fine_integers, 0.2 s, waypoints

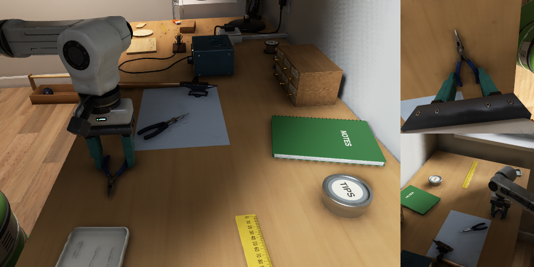R 398 338 14, 0 -1 -100, -72 -70 0, 50. Camera 854 96 397, -56 61 -56, 75 66 -3
39789,33821,1432,28881,-12187,64,5035

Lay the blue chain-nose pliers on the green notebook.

39894,33944,1926,28884,-12184,75,4093
